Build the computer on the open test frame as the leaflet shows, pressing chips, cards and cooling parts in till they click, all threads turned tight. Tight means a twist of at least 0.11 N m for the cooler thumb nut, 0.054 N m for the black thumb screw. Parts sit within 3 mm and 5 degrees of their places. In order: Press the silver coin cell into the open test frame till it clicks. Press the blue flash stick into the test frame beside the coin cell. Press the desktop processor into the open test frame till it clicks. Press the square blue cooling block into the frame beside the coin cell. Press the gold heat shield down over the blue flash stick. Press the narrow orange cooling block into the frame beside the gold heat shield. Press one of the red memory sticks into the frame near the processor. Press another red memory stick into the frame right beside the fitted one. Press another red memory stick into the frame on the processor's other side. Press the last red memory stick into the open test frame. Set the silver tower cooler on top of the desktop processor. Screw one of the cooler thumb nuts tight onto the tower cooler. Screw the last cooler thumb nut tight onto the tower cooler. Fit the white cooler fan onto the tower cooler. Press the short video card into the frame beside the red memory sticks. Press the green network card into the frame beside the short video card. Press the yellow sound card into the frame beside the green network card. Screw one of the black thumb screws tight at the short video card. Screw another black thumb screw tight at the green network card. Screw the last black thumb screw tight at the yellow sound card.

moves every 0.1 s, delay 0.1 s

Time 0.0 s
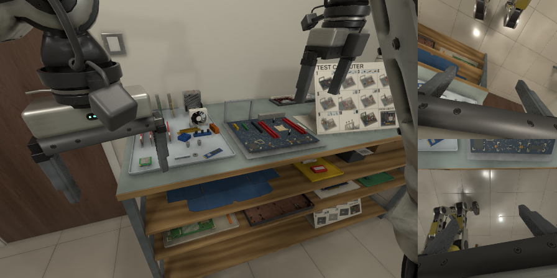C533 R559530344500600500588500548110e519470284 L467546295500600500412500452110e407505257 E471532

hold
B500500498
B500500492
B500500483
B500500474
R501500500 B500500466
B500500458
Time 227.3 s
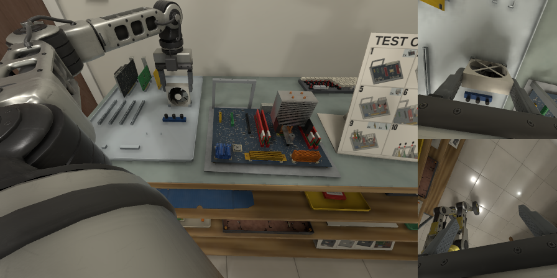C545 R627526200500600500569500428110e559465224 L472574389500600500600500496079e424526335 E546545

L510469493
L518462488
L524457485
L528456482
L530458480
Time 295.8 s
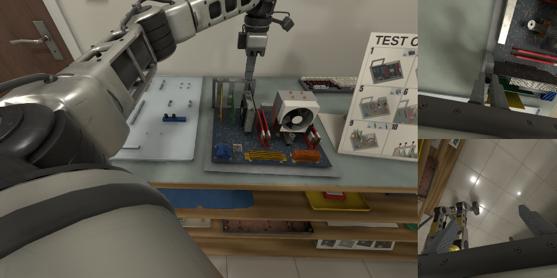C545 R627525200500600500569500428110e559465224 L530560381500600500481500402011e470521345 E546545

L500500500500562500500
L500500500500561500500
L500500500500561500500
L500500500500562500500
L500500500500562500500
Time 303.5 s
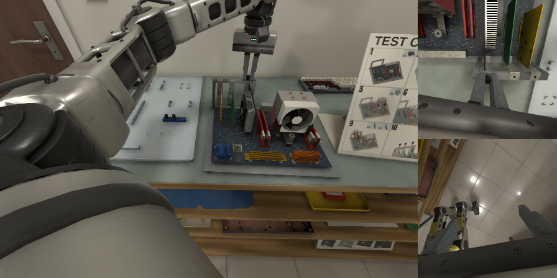C545 R627526200500600500569500428110e559465224 L530560381500600500404500527011e470522345 E546545

hold
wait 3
L500500500500476500500
L500500500500452500500
L500500500500441500500e500497500
L500500500500441500500
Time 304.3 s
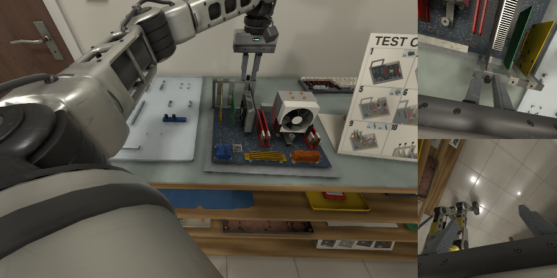C545 R627526200500600500569500428110e559465224 L530560381500600500400500494020e470522345 E546545

L500499500500441500500
L500500500500445500480
L500500500500464500500
L500500500
hold
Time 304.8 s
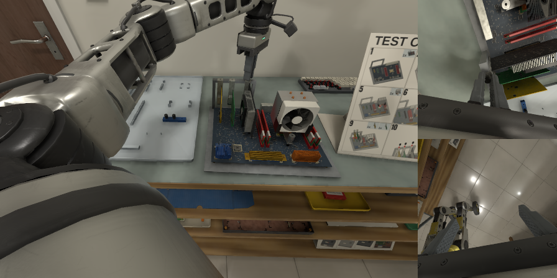C545 R627526200500600500569500428110e559465224 L530560381500600500447500415010e470521345 E546545

L500500500500500500500
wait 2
L500500500500525500500
L500500500500549500500
L500500500500560500500
L500500500500557500500
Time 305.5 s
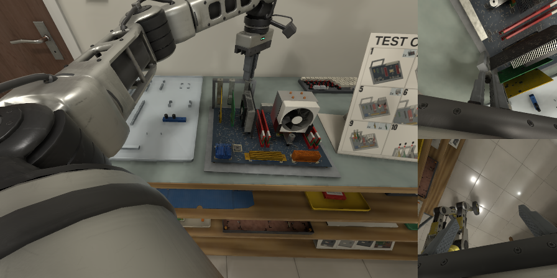C545 R627526200500600500569500428110e559465224 L530560381500600500423500437011e470521345 E546545

L500500500500537500500
L500500500500515500500
hold
hold
L500500500500524500500
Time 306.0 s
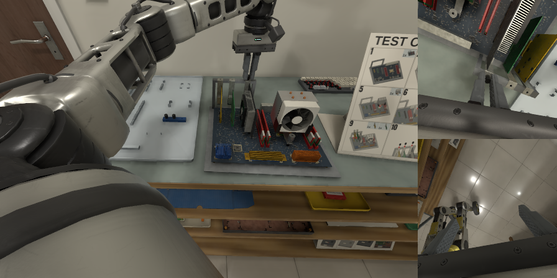C545 R627526200500600500569500428110e559465224 L530560381500600500401500486010e470521345 E546545

L500500500500545500500
L500500500500536500500
hold
hold
hold
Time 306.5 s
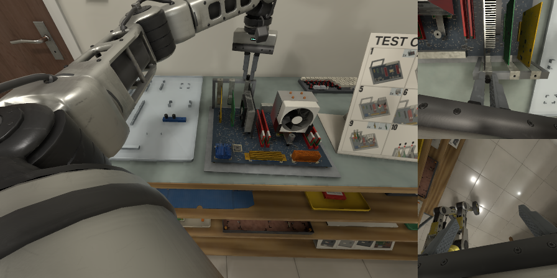C545 R627526200500600500569500428110e559465224 L530560381500600500404500530010e470521345 E546545

L500500500500525500500
L500500500500545500500
L500500500500535500500
L500500500500514500500
hold
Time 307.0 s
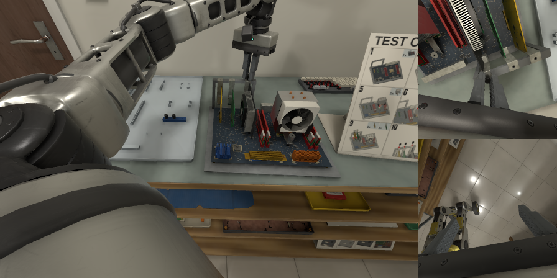C545 R627526200500600500569500428110e559465224 L530560381500600500425500566010e470521345 E546545

hold
L500500500500500500510
hold
hold
hold
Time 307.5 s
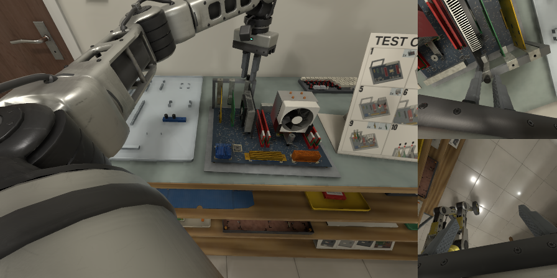C545 R627526200500600500569500428110e559465224 L530560381500600500426500568020e470521345 E546545

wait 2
L500495500
L498490499500499500500
L493486498500493500500
L485485496500485500500
L474490493500473500500
L465497490500464500504
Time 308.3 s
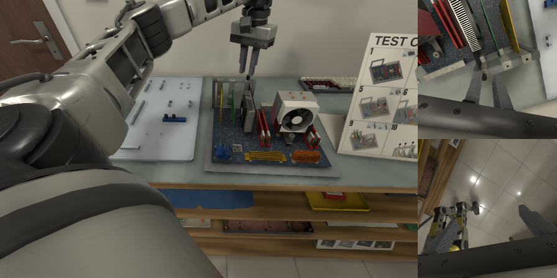C545 R627526200500600500569500428110e559465224 L527555381500600500419500559020e467519345 E546545

L459503489499458500500e456503498
L457506489499456500500
L457508489500455500500
L457510488500455501500
L457514488499455500500
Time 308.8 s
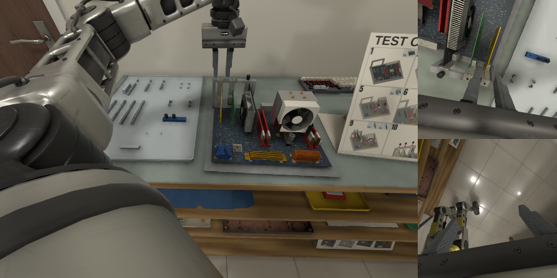C545 R627526200500600500569500428110e559465224 L506556375500600501401500489024e444522343 E546545

L457519488499456500500
L457525489499456500500
L458528489500455500500
L459528489500457500500
L462525490500460500500
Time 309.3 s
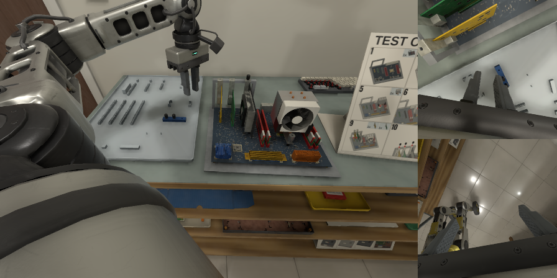C545 R627526200500600500569500428110e559465224 L483567369500600500440500420024e422527334 E546545

L471519492499470500500
L481513495499480500500
L491506498500490500500
hold
L500500500
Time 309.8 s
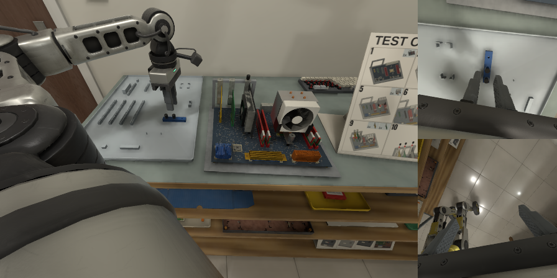C545 R627526200500600500569500428110e559465224 L470576365500600500484500401024e410528325 E546545

hold
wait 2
L500504500
L500508500
L500514500
L501517500
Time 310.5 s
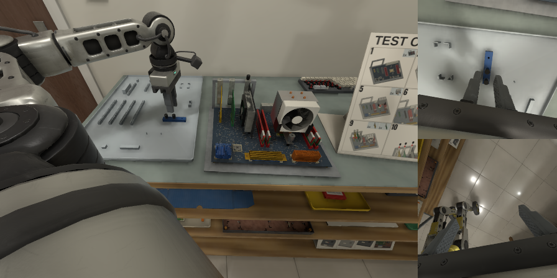C545 R627526200500600500569500428110e559465224 L470578365500600500484500401024e410528325 E546545

L501517500
L500514499
L500510499
L500506500
hold
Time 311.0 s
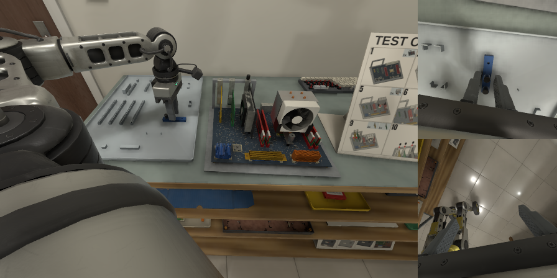C545 R627526200500600500569500428110e559465224 L470586365500600500484500401024e410528324 E546545

hold
L500500500500500500484
hold
hold
hold
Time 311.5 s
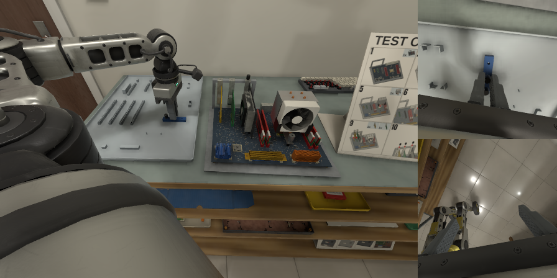C545 R627526200500600500569500428110e559465224 L470586365500600500484500401011e410528325 E546545

hold
L500500500500500500497
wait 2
L500495500
L501490501500498500500
L505484502500490500500
L510480503500481500500
L515479505500470500500
L519480507500462500500
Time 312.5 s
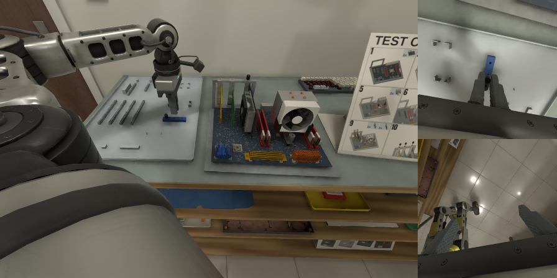C545 R627526200500600500569500428110e559465224 L472580366500600500498500400011e412528326 E546545

L521481508500458500500
L521482507500456500500
L521482507500455500500e520495514
Re501497501 L522482508500455500500e521493514
L522482508500456500500e523493512
